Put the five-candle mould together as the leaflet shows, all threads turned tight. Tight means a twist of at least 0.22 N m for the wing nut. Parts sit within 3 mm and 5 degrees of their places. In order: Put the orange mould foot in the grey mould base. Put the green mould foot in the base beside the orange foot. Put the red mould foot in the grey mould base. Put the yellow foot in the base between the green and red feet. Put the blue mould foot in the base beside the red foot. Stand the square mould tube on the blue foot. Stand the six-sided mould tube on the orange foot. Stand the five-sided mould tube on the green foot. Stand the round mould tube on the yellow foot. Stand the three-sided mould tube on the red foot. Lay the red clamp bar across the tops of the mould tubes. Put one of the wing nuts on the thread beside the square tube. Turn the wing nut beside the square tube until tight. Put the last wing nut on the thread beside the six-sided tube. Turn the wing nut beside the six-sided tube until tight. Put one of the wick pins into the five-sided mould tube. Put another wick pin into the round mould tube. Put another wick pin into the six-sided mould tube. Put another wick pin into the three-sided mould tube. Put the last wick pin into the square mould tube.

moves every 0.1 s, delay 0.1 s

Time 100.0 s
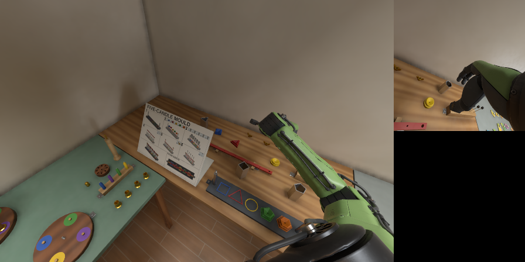C543 R592629372529595505576473559058t515510625i524583626m506583625r490540566e589604292

B516501566
B514501560
B511501549
B508500535
R501499498 B504500520
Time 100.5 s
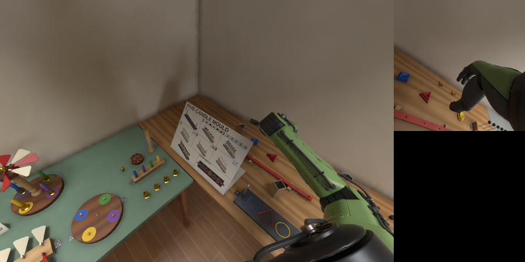C543 R592629372530595505576473559058t515510625i524583626m506583625r490540566e591604289

hold
R502500499
hold
hold
hold
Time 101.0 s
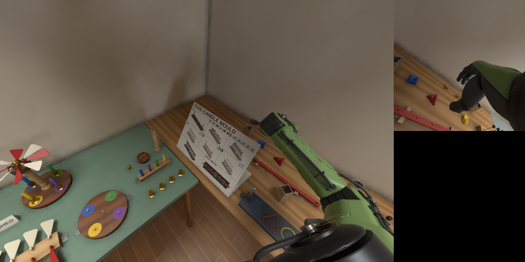C543 R592629373530595505576473559058t515510625i524583626m506583625r490540566e591604289

R499500500
hold
hold
hold
R509500508500503501500
